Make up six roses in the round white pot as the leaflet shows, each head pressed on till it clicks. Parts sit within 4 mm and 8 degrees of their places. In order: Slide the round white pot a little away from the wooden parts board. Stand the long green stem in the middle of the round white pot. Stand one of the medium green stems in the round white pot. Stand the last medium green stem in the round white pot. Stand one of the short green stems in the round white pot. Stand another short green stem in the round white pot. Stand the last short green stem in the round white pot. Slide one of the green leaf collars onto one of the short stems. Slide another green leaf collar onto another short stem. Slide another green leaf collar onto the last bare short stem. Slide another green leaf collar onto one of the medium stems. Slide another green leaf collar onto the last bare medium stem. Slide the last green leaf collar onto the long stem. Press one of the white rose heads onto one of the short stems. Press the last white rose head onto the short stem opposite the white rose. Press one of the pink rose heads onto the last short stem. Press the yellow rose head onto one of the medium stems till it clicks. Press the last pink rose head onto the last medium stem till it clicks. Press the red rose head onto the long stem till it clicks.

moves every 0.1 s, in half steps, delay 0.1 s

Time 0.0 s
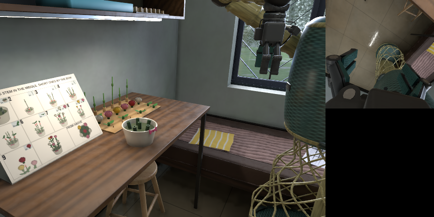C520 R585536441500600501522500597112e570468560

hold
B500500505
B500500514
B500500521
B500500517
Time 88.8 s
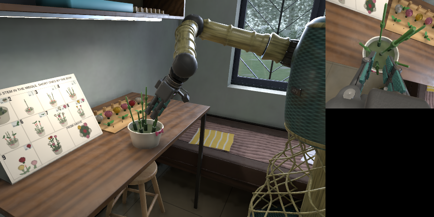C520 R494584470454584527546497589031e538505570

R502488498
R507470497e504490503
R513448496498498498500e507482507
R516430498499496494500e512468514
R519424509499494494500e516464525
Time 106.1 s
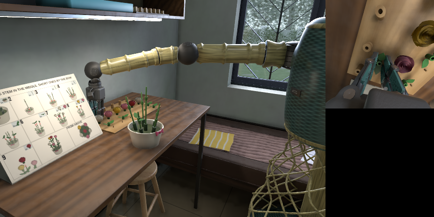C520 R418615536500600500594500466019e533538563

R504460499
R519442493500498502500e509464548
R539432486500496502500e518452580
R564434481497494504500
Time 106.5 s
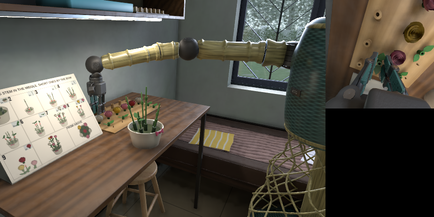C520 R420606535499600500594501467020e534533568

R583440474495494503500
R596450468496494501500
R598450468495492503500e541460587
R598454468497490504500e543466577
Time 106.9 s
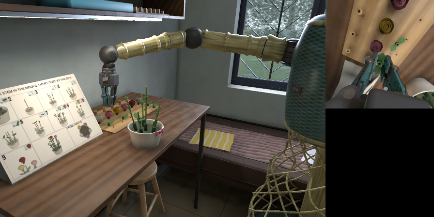C520 R438594529495600498596504471019e542521589

R600456469495490503500e540470569
R598454468495490503500e537470560
R600458467495488505500e540474559
R598458466495486505500e539474552
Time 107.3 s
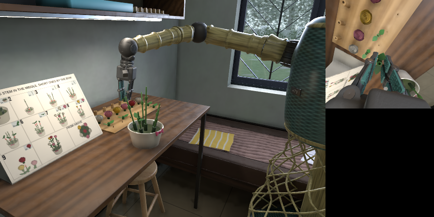C520 R459585522490599495597509478019e551514605

R596456466495486507500e535478546
R595454464495488507500e532478539
R595454460495488505500e529480533
R591452457497488506500e525476524
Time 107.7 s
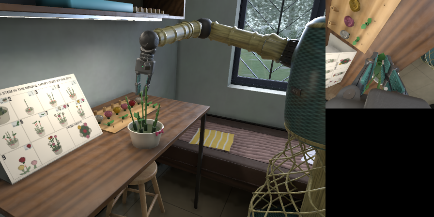C520 R479575515484598491598515487019e559508616

R586454450497488506500e518478515
R575458447497490506500e508482503
R561474445497492504500
R538498447498492502500
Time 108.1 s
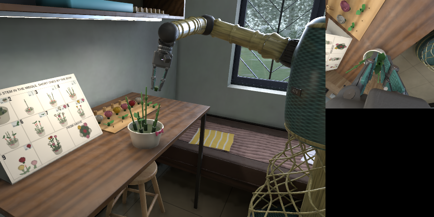C520 R497566504480597487598520495019e563504619

R517520454498494502500
R501534470
R495534483498498502500
R497520493e494516499
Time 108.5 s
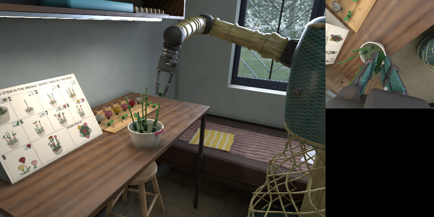C520 R500572496479597485598521498019e559503614

hold
hold
hold
R502500486
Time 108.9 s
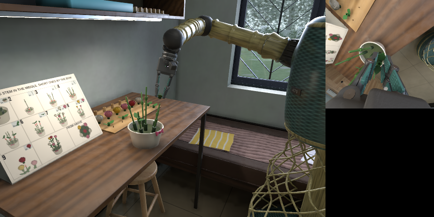C520 R500573496479597485598521498019e559505615

R506500473
R507504467
R505510470500500502500
R501514482
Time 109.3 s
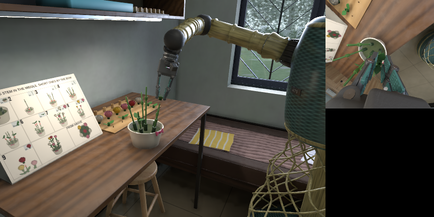C520 R501573490479597485598521498019e557503611

R499512494
R498510498e498512502
R498510498
hold
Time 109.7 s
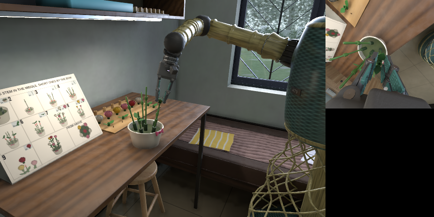C520 R500576489478596485598522498019e555505609

R500502498
hold
hold
R498512498
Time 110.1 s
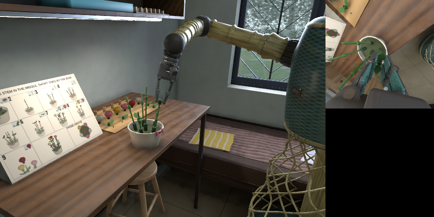C520 R500577489478596485598522498019e555505609

R495524495
R493530493
R493528493
R495526495
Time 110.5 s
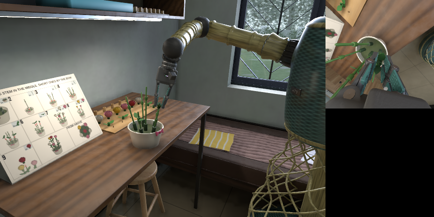C520 R499582488478596485598522498019e554507607

R496522497e494518497
R498512498e498512502
hold
R500498500
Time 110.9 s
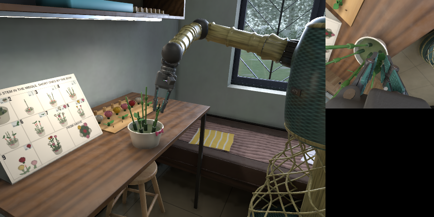C520 R498586487478596485598522498019e553509607

hold
hold
hold
R500500498500500500511
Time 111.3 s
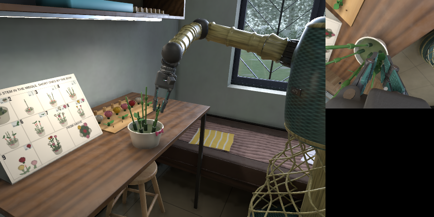C520 R498586487478596485598522498019e553509607

hold
hold
hold
hold
hold
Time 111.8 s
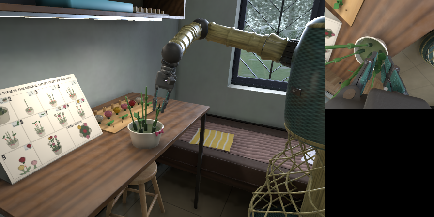C520 R498586487478596485598522498030e553509607

R502488500500498500500
R505472505500494500500
R505452509502488500500
R498440512504478501500e514484516
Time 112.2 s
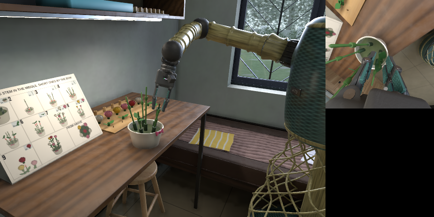C520 R499583488478596484598522500030e554508608

R488434514504470501500e512484512
R475440518504464499500e511486510
R464444521506462501500e506488503
R460452520506464501500e502494500
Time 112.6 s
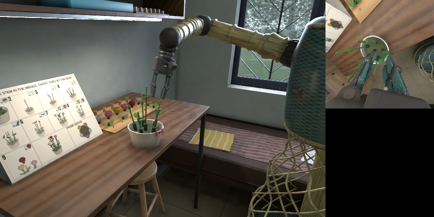C520 R496570491481597483595522520030e556504610

R460460520506464501500e500494498
R459468520506464501500e498500498
R459476520504464501500e497500495
R459484520504464501500e495502493
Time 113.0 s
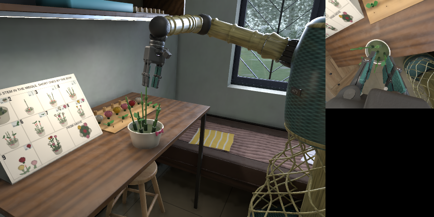C520 R487561496485597482586522547030e557503610

R460488520506464503500e493508493
R462496521506464503500e491514493
R465508519506464503500
R467518519506462501500
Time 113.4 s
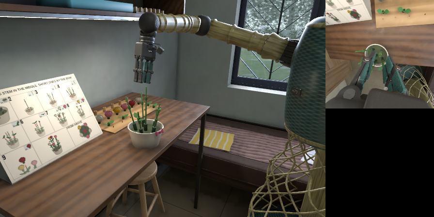C520 R478558501489598482567520571030e555505608

R471524518506464501500
R475528516506464503500e491518493
R480532513506464503500e489524492
R480534511506464501500e489522490
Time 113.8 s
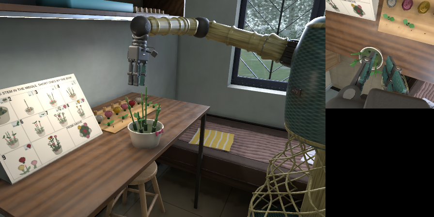C520 R472563505493598484548518586030e553508607

R480534509506464501500e491516491
R480534509504464503500e489520490
R480532509504462503500e488522488
R478534509506464501500
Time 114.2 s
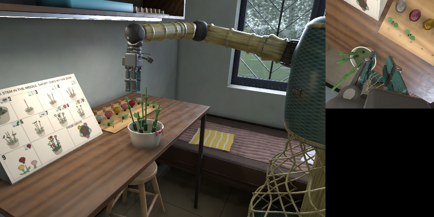C520 R468571507496599486523515596030e551512605

R479536507506464501500
R477534507506464503500
R477536507506464503500
R474538508506464501500e487522480
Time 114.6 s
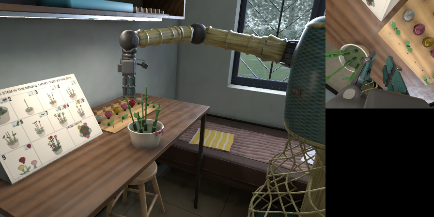C520 R463578509498599489495511599030e548516601

R471538508504464501500e487524480
R469538507504464503500e485522478
R467538507506464503500e484522473
R462540508506464503500e482522469
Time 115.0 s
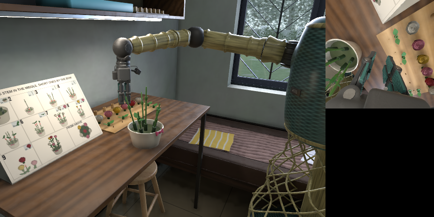C520 R456587511500600492468507594030e545520596

R454542507506464503500e485524467
R450546509506464503500
R448544510506464503500
R448542508504468503500
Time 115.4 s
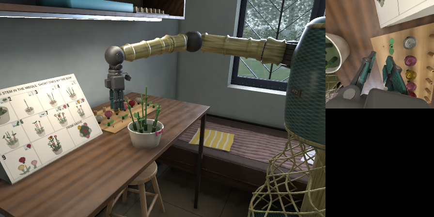C520 R446597513501600497441503581030e540527586

R452532507504474503500
R465524505504482503500
R481514503502490502500
R492504501
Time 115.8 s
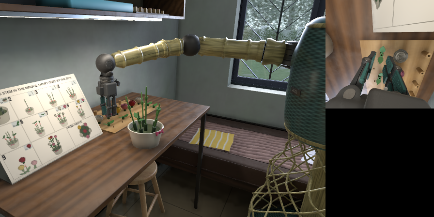C520 R437604515500600500428501569030e537530579

hold
hold
hold
R502508498500494500500e498512500
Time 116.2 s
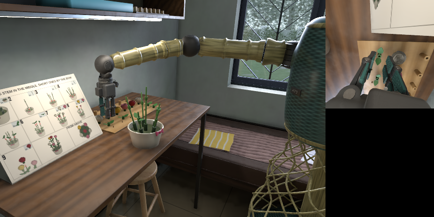C520 R436604515500600500427500568030e537530579

R503520496500488500500
R500532498500486500500
R500536498500488500500
R500536498
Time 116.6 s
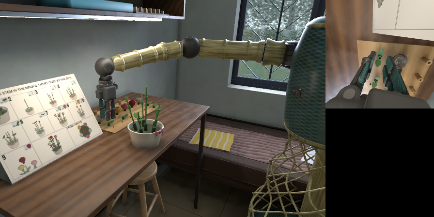C520 R436609515500600499422500562030e537534578

R500530500
R500516500
hold
hold
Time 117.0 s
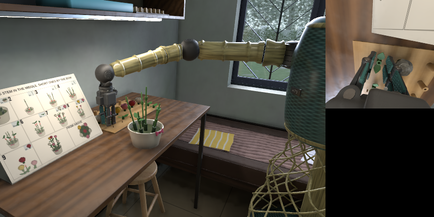C520 R436615515500600500421500561030e537535577

R502498498500500500469
hold
hold
hold
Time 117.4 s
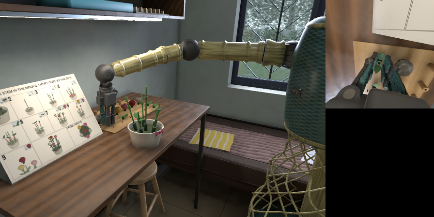C520 R436615514500600499421500561020e537535577

R500496500
R500482500e502496502
R502462498e501490506
R514444490502502502500
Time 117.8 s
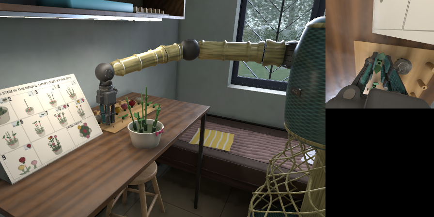C520 R436611514500600499421500561019e537534578

R525434480502506502500
R535424467502508502500e506456515
R542418462502510502500e509454518
R545416458501512504500e508450513
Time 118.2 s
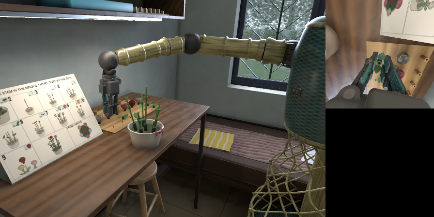C520 R443595508497600501425497566019e539525582

R545414456501514504500e509452509
R544414452503514505500e506450499
R544416450503516505500e505454495
R545418446503518507500e505452491
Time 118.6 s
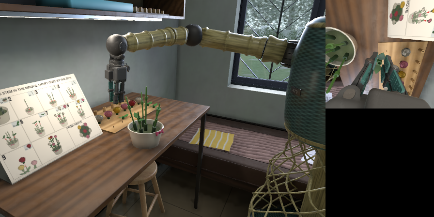C520 R451579500493600503431493572019e540517584

R545420446503518507500e504450484
R547422444503518507500e505452483
R549424443503520507500e505454481
R551428441503520507500
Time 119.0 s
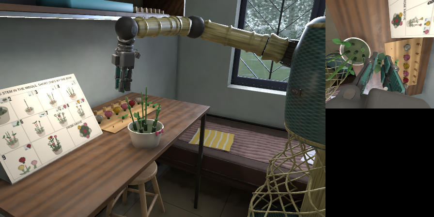C520 R463560487488599506444488582019e542504580

R554436437503518507500
R563448435503518507500e503458468
R569464434503518507500e503468470
R576486437503516507500e500476472
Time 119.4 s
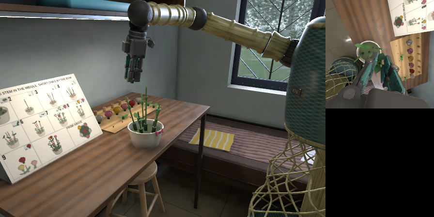C520 R474549475484598510455484588019e542496575

R580510441501514506500e498484473
R574540451501512504500e495498479
R564562463502512502500e491512480
R544576478502510502500e490522488
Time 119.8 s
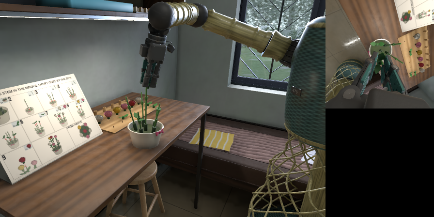C520 R492556462480597514467480592019e541493569

R526576490500508502500e491526495
R510564500500506502500e492526499
R502542502500504502500e494520501
R500518502
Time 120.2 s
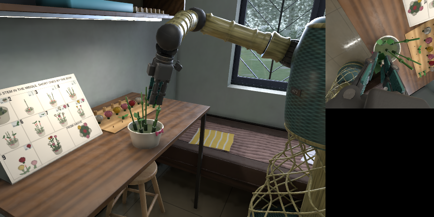C520 R495569461479597515471479594019e540497568

R500506500
hold
R500500500
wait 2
R511502510498500500500
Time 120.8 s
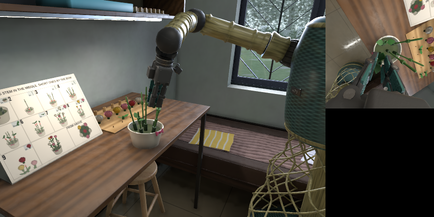C520 R495570461479597515471479594019e540498568

R522506517496500499500
R525510524494500497500
R521514521494500497500
R510518512e501516520
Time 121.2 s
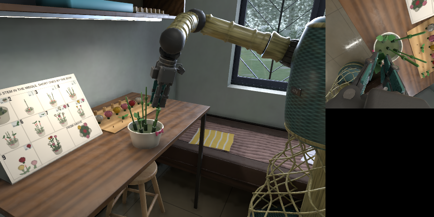C520 R498572465480597512471482594019e541499573

R501516504
R498512502
R498508500
R500506500
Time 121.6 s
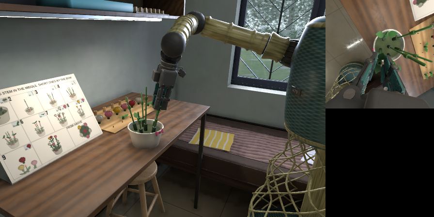C520 R499575467481597511471483594019e541501575

hold
hold
hold
R498510502
R495522503
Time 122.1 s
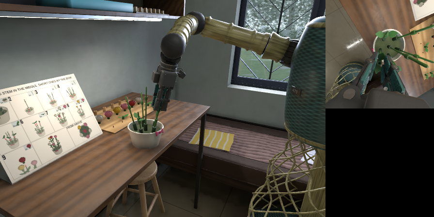C520 R499576467480597511471483594019e541501575

R493530503e495522503
R493532503
R495530503
R498522502
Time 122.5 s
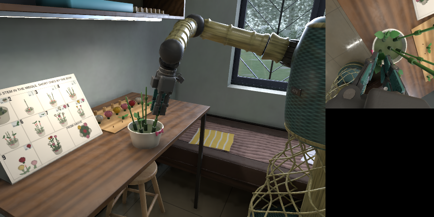C520 R498582467481597511471483594019e540505576

hold
R500502500
hold
R500500500
R500500500500500500511
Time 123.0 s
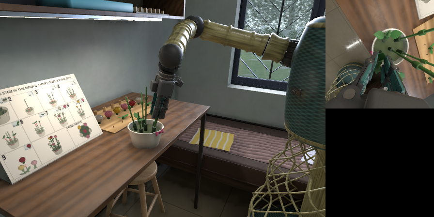C520 R498585468480597511471483594019e540506576

hold
hold
hold
R502498498
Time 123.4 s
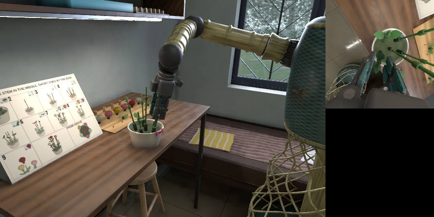C520 R498585468480597511471483594031e540506576

R505482497500498500500
R510464498e505484505
R526452504500498500500e510480516
R542454517500496498500e514478526
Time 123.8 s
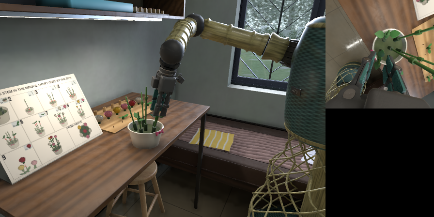C520 R499580468480597511470484594031e540504576

R553470538500494498500e521484550
R558492559499492496500e528494571
R550512581499492496500e533506586
R538524593501492496500e536520593
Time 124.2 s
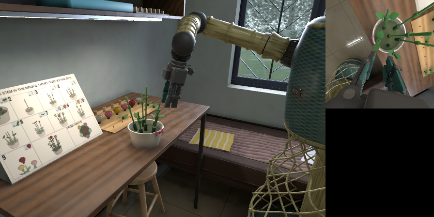C520 R512576480481598509465485592031e547501591

R521532598501490496500e540526593
R507536598499488494500e545528592
R495536600499486494500e549528590
R487534599501484494500e548532582
